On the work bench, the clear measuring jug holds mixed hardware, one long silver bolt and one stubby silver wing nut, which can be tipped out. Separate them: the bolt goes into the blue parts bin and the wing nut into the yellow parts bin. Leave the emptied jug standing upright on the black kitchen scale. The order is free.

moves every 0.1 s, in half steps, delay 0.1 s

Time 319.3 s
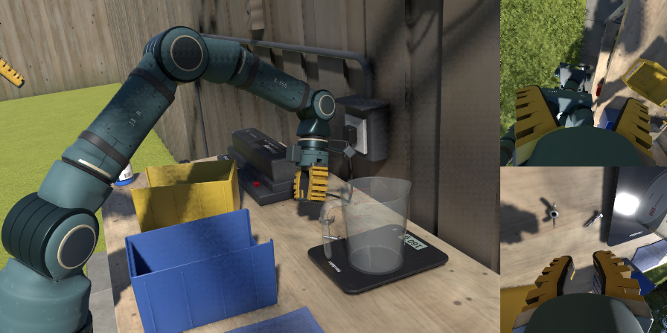C520 R521602487483592464538472412029e464519467 L356529503500600500594500534087e323494426

R512520523525522484500
R512522521525522484500
R514526519525522484500
R513532515523522484500
R511534511519518486500
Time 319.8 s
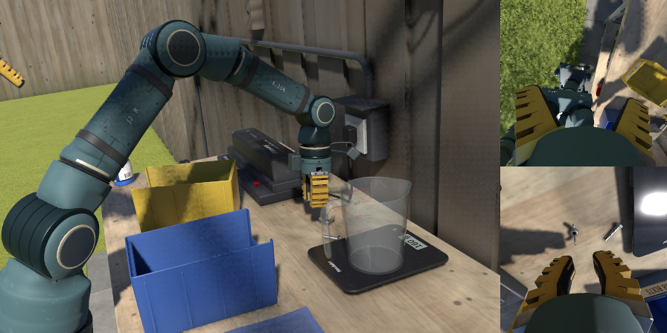C520 R525608493492599488515490402029e464516464 L356529503500600500594500534087e323494426

R509532507515514489500
R506520503
R502510502504502498500
hold
hold
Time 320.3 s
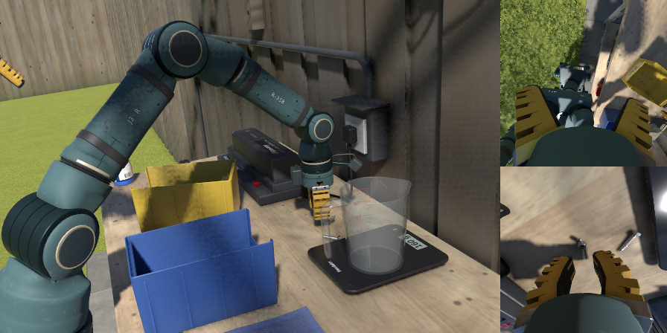C520 R527614495500600500504500400029e465517464 L356529503500600500594500534087e323494426

hold
hold
R496516498
R494530499
R496530498
R498518500
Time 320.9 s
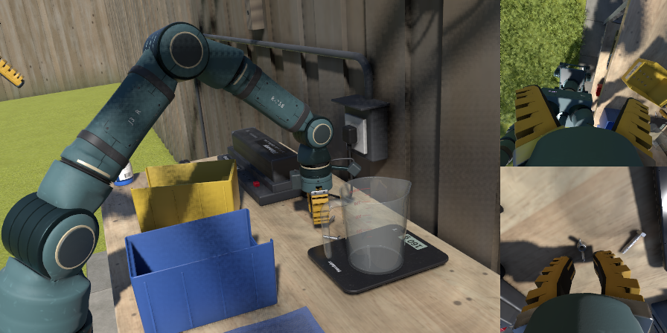C520 R526618495500600500504500400029e466518465 L356529503500600500594500534087e323494426

R500508500
hold
hold
hold
R500500500500500500470
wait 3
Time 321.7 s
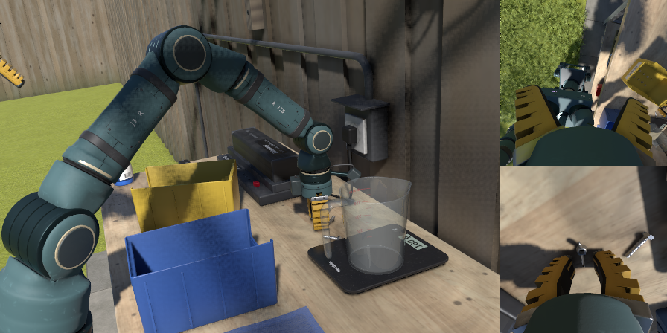C520 R526620495500600500504500400029e466519466 L356529503500600500594500534087e323494426

hold
hold
hold
hold
hold
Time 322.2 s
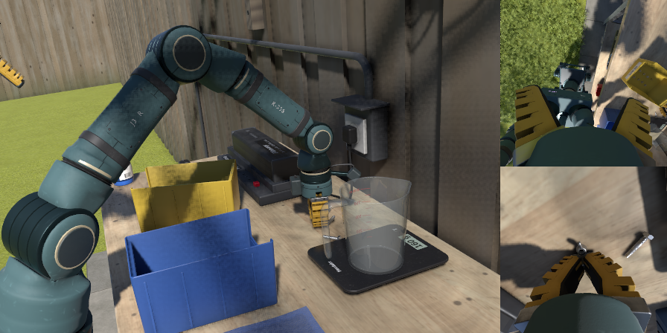C520 R526620495500600500504500400000e466519466 L356529503500600500594500534087e323494426

hold
R500490500
R498474500
R492454503
R480438506
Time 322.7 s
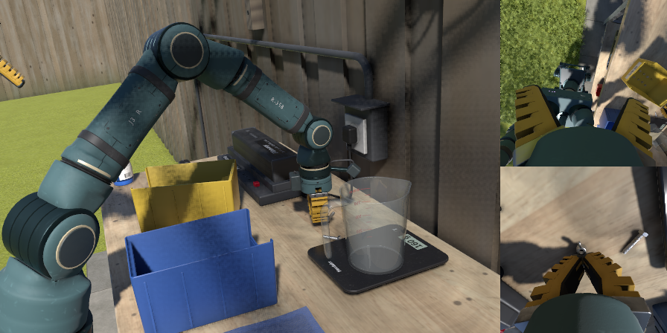C520 R526616495500600500504500400000e465518465 L356530503500600500594500534087e323494426

R461426513500502500500
R443424519
R430428524498502500500
R422434525498504500500
R416442527
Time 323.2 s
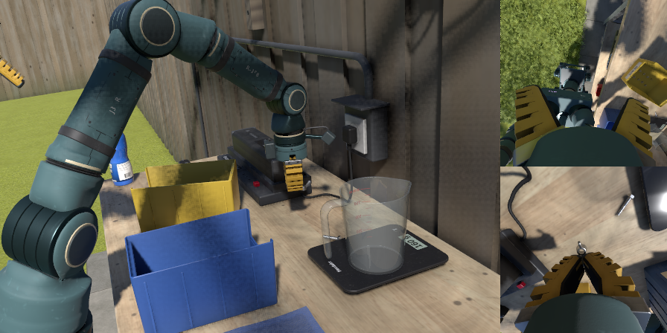C520 R512597499501600500502500400000e456505457 L356529503500600500594500534087e323494427

R416446527500502502500
R416448529500504502500
R414452529
R410456530500502500500
R406460530500502500500
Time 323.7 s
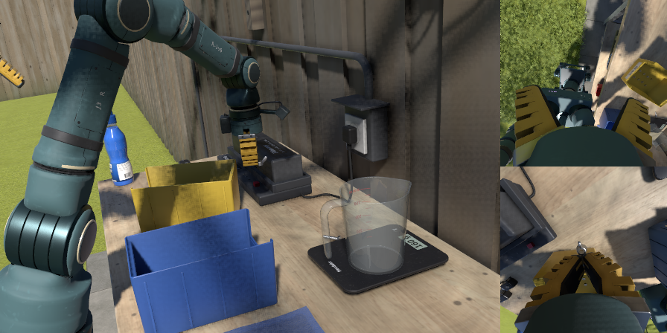C520 R488583507500600500499500400000e448496445 L356529503500600500594500534087e323494426

R406472530500504502500
R406486532500504502500
R406512532498504500500
R414536529
R428564524500502502500
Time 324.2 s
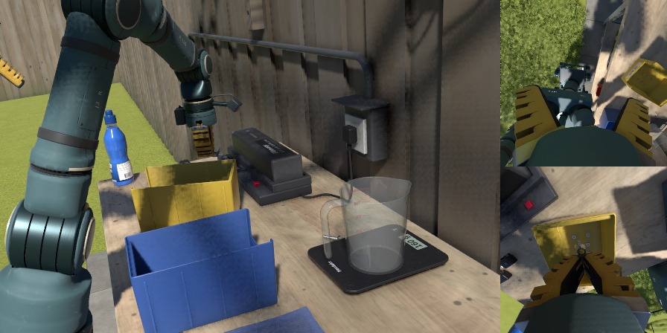C520 R463580515500600499496499400000e445494441 L356529503500600500594500534087e323494426

R445582519502502502500
R463594513
R475598508
R484598503500502500500
R492590501
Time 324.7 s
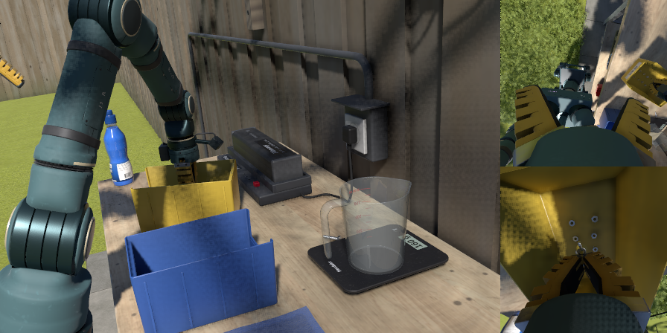C520 R451603520500600500495500400000e441498456 L356529503500600500594500534087e323494426

R498570500
R500552500
R500526500
hold
hold
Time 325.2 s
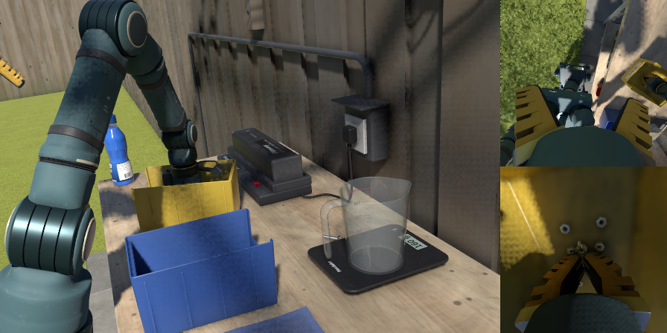C520 R450618520500600500494500400000e440504467 L356530503500600500594500534087e323494426

hold
R500500500500500500522
hold
hold
hold
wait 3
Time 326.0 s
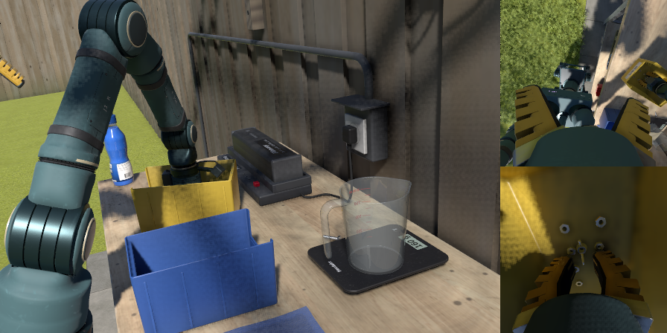C520 R450618520500600500494500400030e440504467 L356530503500600500594500534087e323494426

hold
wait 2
R500496500
R502472500
R504446500
R508420495
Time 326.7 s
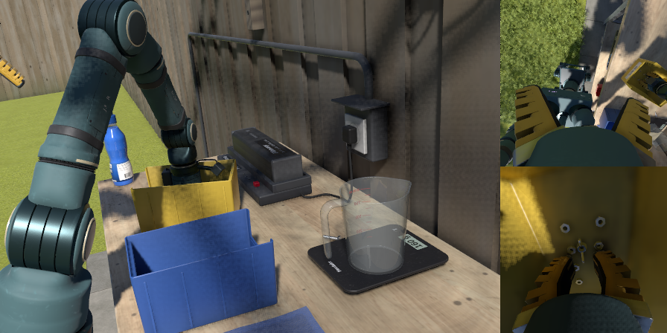C520 R450615520500600500494500400029e440503465 L356530503500600500594500534087e323494426

R513406491500502500500
R527402486500506500500
R542412480500510500500
R560424471498512500500
R573440462498514500500
